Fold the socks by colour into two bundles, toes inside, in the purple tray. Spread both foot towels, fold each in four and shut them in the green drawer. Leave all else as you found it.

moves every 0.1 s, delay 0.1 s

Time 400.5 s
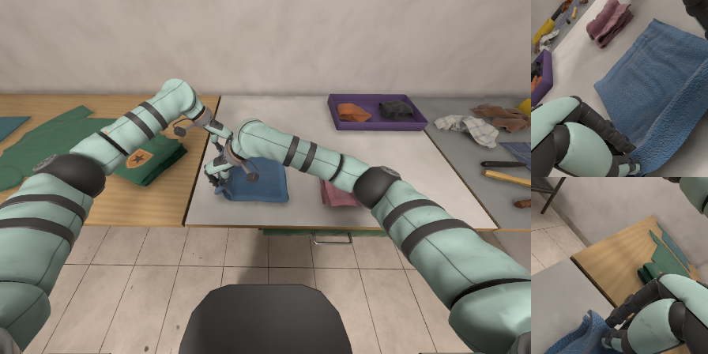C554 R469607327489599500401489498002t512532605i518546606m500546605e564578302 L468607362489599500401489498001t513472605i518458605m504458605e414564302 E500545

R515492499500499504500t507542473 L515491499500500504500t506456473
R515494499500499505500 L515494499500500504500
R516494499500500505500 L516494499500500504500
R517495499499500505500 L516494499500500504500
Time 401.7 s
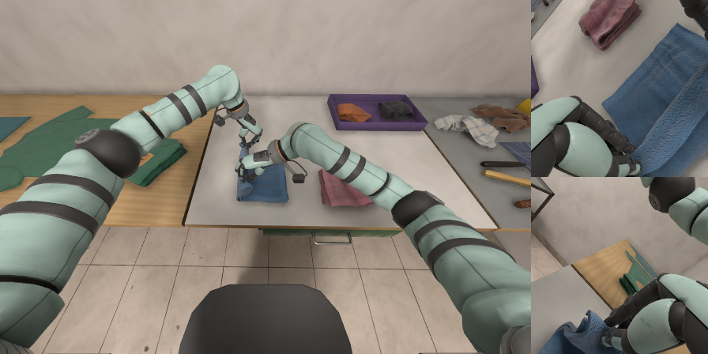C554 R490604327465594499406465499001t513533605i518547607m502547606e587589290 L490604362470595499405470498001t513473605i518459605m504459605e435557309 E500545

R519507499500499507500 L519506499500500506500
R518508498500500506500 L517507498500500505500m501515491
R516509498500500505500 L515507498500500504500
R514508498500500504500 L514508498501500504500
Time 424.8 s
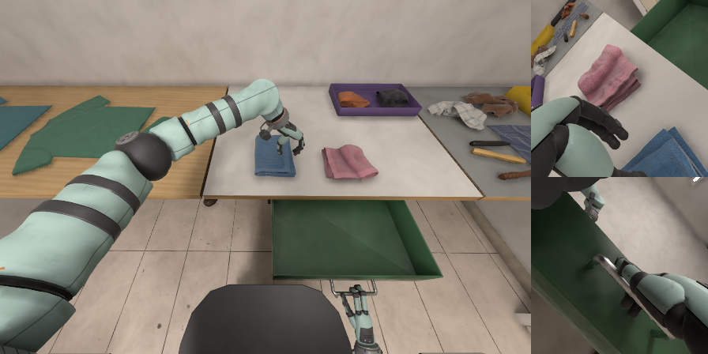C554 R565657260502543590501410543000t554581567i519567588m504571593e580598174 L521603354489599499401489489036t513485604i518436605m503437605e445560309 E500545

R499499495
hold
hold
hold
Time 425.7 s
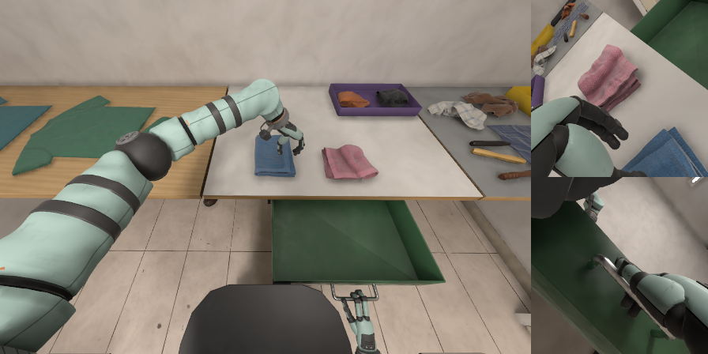C554 R565657257502543590501410543000t554581567i519568588m504571593e579597173 L521603354489599499401489489036t513485604i518436605m503437605e445560309 E500545

R499499491
R499499491i500498499
R498498492
R498498493
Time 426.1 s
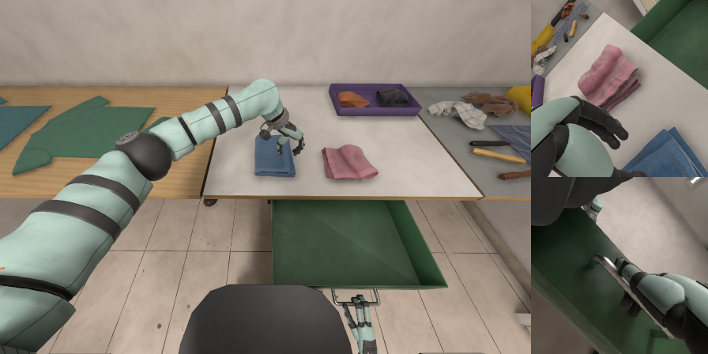C554 R565657254502543590501410543000t554581567i520568588m504571593e579596172 L521603354489599499401489489036t513485604i518436605m503437605e445560309 E500545

R499499493
hold
hold
hold
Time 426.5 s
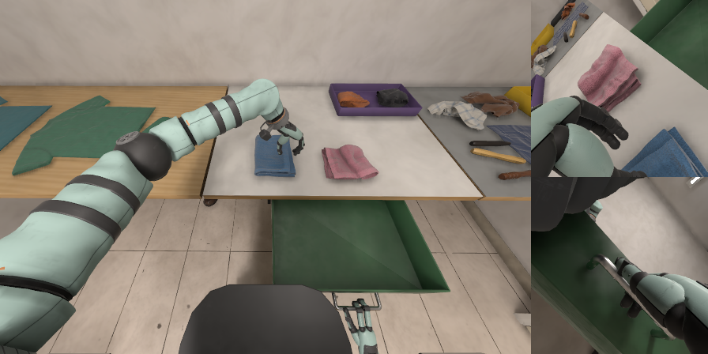C554 R565657253502543590501410543000t554581567i520568588m504571593e579596172 L521603354489599499401489489036t513485604i518436605m503437605e445560310 E500545

R499495499
R500492499
R500489499
R500488498
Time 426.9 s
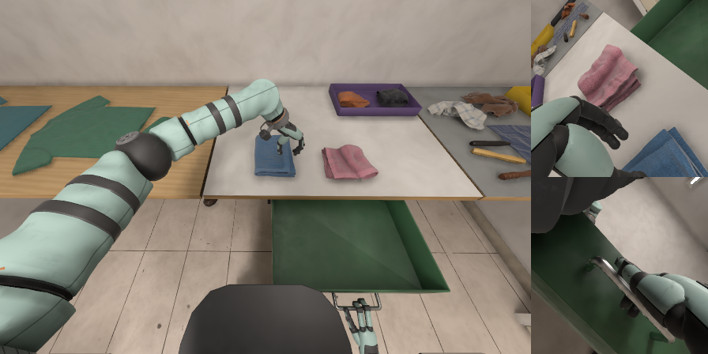C554 R565655253502543590501410543000t554581567i520566588m504571593e579594170 L521603354489599499401489489036t513485604i518436605m503437605e445560309 E500545

R501485496
R501483495
R501481495i500501500
R501478495
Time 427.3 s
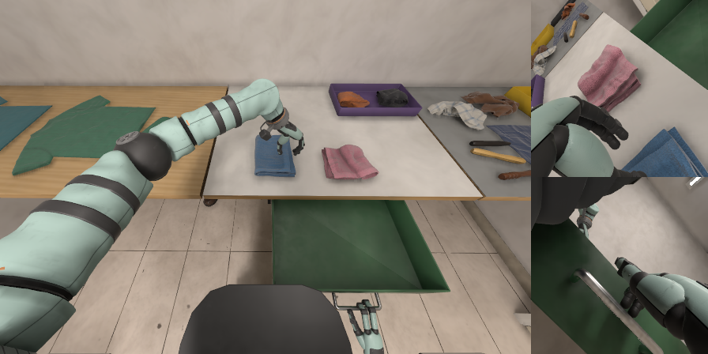C554 R565649252502543590501410543000t554581567i520566587m504571593e581589167 L521603354489599499401489489036t513485604i518436605m503437605e445560310 E500545

R502474498500500500500
R503469501
R503465502499500500500e509475489
R504464502498500500500e510473490
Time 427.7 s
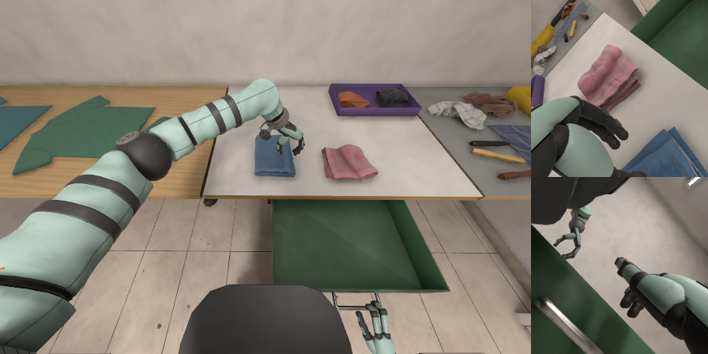C554 R566637252502544590501410544000t554581567i520567588m504571593e583579162 L521603354489599499401489489036t513485604i518436605m503437605e445560310 E500545

R504466502498500500500e510474492
R503471502499500500500e507478493
R501483501
R500493500500500500500
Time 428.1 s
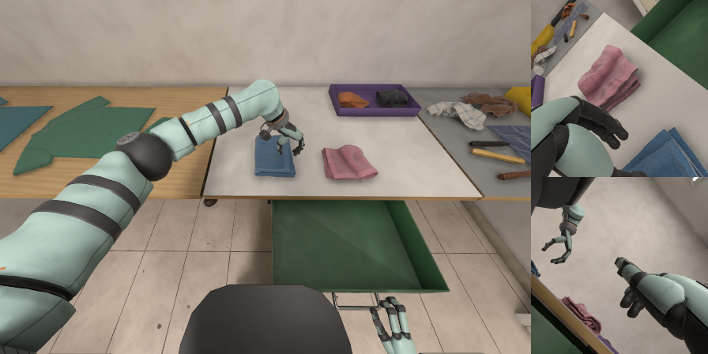C554 R568624253502547588501412547000t554581567i520567588m504571593e586569159 L521603354489599499401489489036t513485604i518436605m503437605e445560310 E500545

hold
hold
Ri500501501
Rt506492505i499503506m500501501
Rt510469520i499509514m500504505
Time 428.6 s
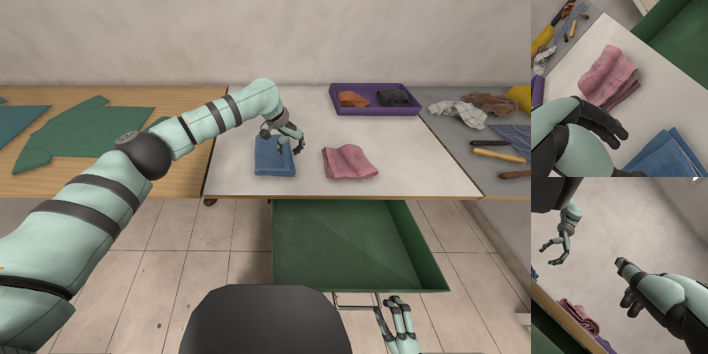C554 R568623253501547588501412547000t554581567i520568588m504571593e586569158 L521603354489599499401489489036t513485604i518436605m503437605e445560310 E500545

Rt497443534i498516516m500510509
Rt467424533i499518510m499515510
Rt454434520i499511503m499514507
Rt462459506i500504499
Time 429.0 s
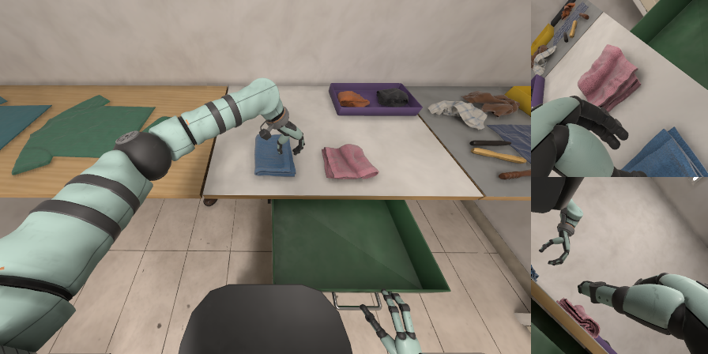C554 R568623253501547588501412547052t547520603i518587605m504583603e586569158 L521603354489599499401489489036t513485604i518436605m503437605e445560310 E500545

Rt480479498i500501500m500504501
Rt492491498
Rt494496499
hold
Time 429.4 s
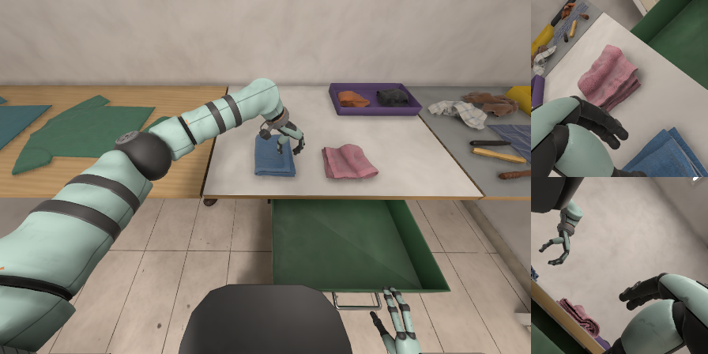C554 R568623253501547588501412547081t517490604i518590604m503590605e586569158 L521603354489599499401489489036t513485604i518436605m503437605e445560310 E500545

Rt497500500
R498496506t498505501i500495501m500494500 L498499500t500502500i500498500m500498500
R497492517499498500500t499511501i500489501m500488500 L495499501500500498500
R496488526498496500500t500511501i500488501m500488500 L494499502500501497500
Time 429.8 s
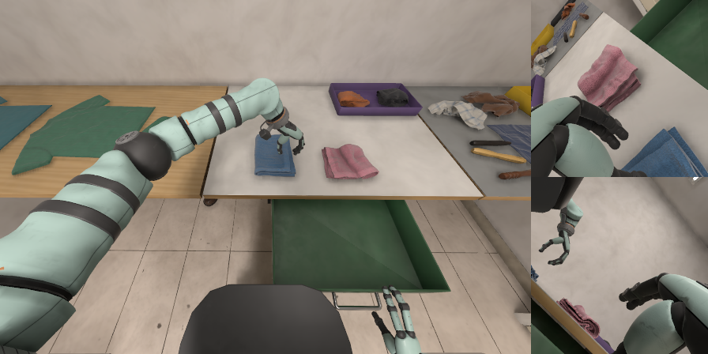C554 R568622255501547588501412547081t513492604i518586605m503587605e587570159 L520603355490599499401490489037t513485604i518436605m503436605e444560310 E500545

R495485532498495499500t500512500i500488500m500488500 L493500502501501498500
R494483536498495499500t500511500i500489500m500488500 L492500503501500498500
R494482537497495500500t500511500i500489500m500488500 L492499503500501497500
R494482538497494500500t500505500i500497500m500498500 L492499503500501496500
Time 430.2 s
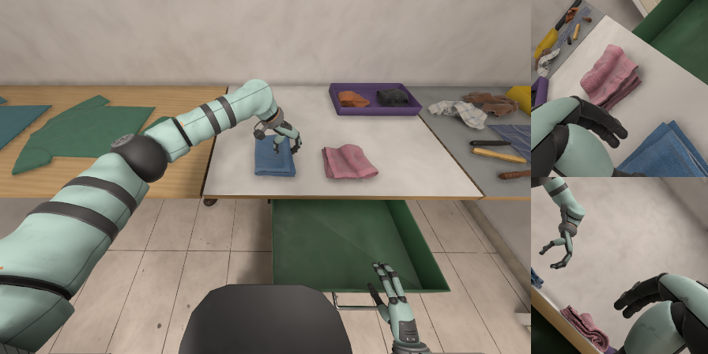C554 R566617270495551586497414551052t513507605i518571605m503571605e591577163 L518603356494600500401494490039t513487604i518435605m503435605e441562309 E500545

R494482538497493499500t501518498i499489499m500495499 L491500503500501497500
R495483536496493499500t500502500i500498500m500498500 L492500503500501497500
R495485534496493499500t500510498i500491499m500494499 L492500502501501497500
R495487531496492499500t500495500i500502500m500499500 L492500502501500497500
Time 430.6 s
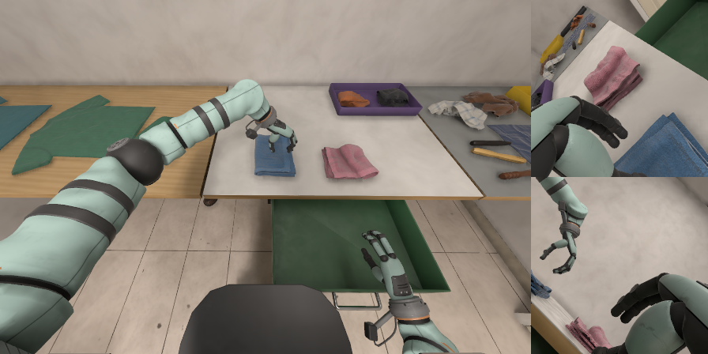C554 R563610287487556582491417555035t513517604i518563605m503566605e591589171 L515604358499600500400499492039t513487604i518435605m503435605e438564308 E500545

R496489527496491499500 L493499502500500497500
R497489525495490499500m500501501 L494499502500501497500
R498490524494489498500 L494500502500501498500
R498490523494488497500i500501500 L494499502500501498500
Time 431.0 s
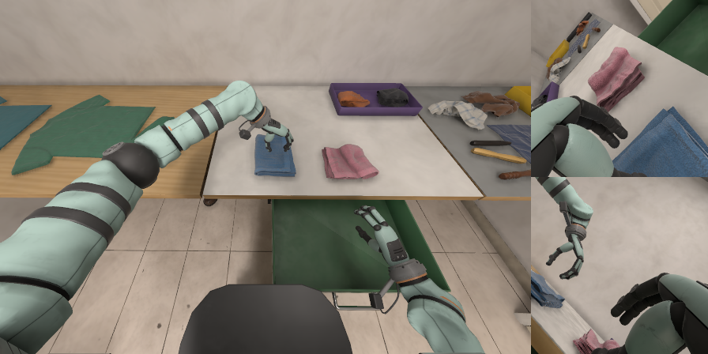C554 R562606299476562575481421559038t513514604i518565605m503565605e597599184 L512604359503600500400503493039t513487604i518435605m503435605e436565308 E500545

R497491522493487497500 L494499502500501498500
R497491521493487497500e536496544 L494499502501500498500
R497491520493486496500e540486547 L494499502501500497500
R497492520493485495500 L493499501500501497500
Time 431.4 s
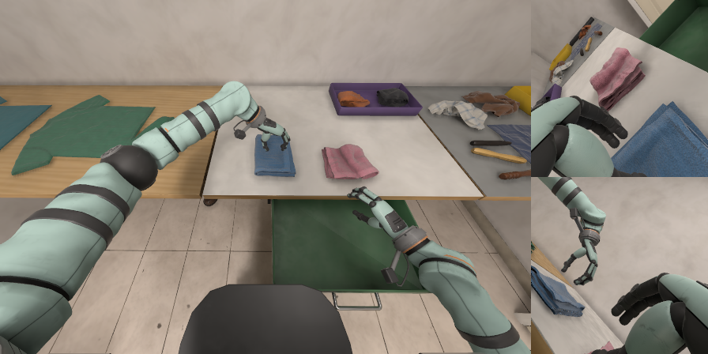C554 R560603309465570562465429561039t513513604i518565605m503565605e613597204 L510605361506600501400506493039t513487604i518435605m503435605e435567307 E500545

R498493521493485495500 L493500501500501498500
R498494522494486495500 L494500502500501498500
R498496522494487494500e524465550 L494500502500500498500
R499496522494487493500e512477545 L493499501500500497500
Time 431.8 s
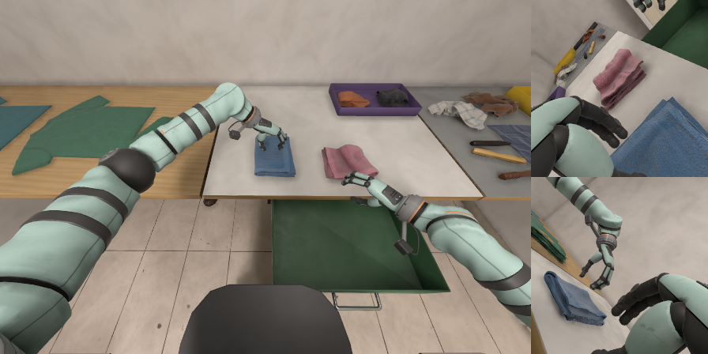C554 R559601318459579545446439558039t513513604i518565605m503565605e629580226 L507606362510600501401510495039t513487604i518435605m503435605e433568307 E500545

R501496523495486493500e504488542 L493499501500501497500
R502497523495486494500 L493500502500501497500
R503498523495486494500 L493501502
R504497524495486493500 L493500502501501498500
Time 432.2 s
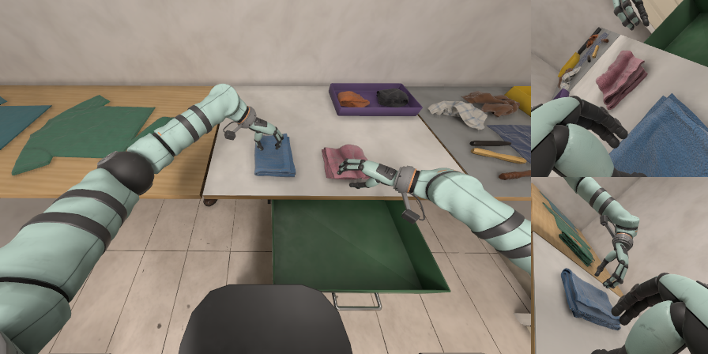C554 R561601328459587529429450550039t513513604i518565605m503565605e630577244 L505606363514599500401514496039t513487604i518435605m503435605e432569306 E500545

R505497524495486492500 L493501502501501497500
R505497523496486491500 L493501502500500497500
R506497522497487491500 L493501502500500497500
R506497521497488491500 L493501502500501497500
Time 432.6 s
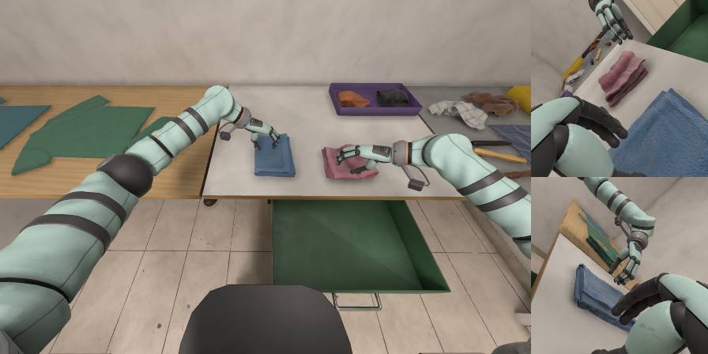C554 R564601339465593515414462535039t513513604i518565605m503565605e625574261 L502607364518598501402518496039t513487604i518435605m503435605e431571305 E500545

R505497520497488490500 L493502501500501498500
R504498519498488489500 L493502501500501498500
R504500518498489489500 L493502502500500497500
R503502517498490488500 L494503501500500497500
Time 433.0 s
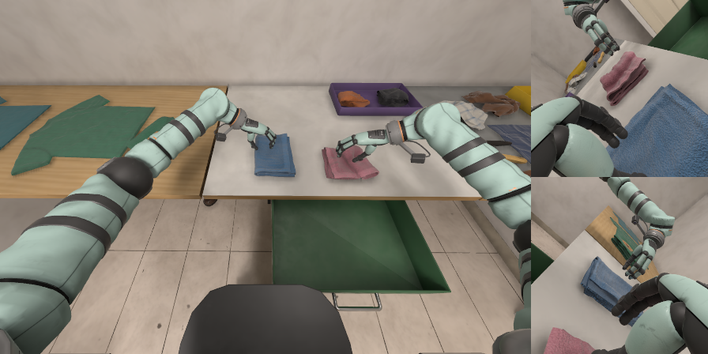C555 R567601348477597505405477519039t513513604i518565605m503565605e618570276 L500609366522598500402522498039t513487604i518435605m503435605e431572304 E500545

R503504516499491487500 L494504501501501498500
R503504515500492487500 L494503501501501498500
R502503513500493489500 L496502500
R501502508500495492500 L497501500500500499500
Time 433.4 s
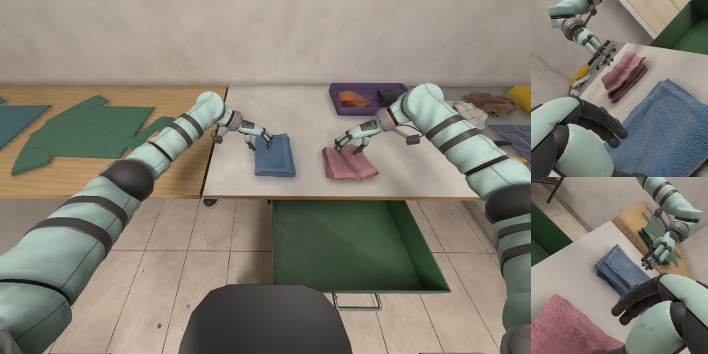C555 R569603355495600501400495506039t513513604i518565605m503565605e610566287 L498611367525597501403525499039t513487604i518435605m503435605e431573304 E500545

R500500503500498496500 L498500499
hold
hold
L497501498500500499500
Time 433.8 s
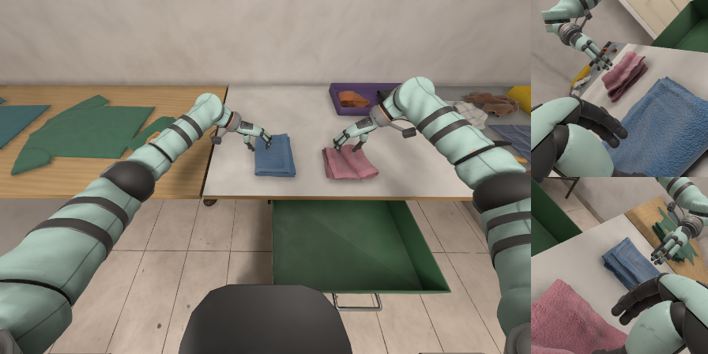C555 R570604357500600500400500503039t513513604i518565605m503565605e608565288 L497611367526597501403526499039t513487604i518435605m503435605e431574304 E500545

L494505498
L493507498500500499500
L494508498500500499500
L497507499
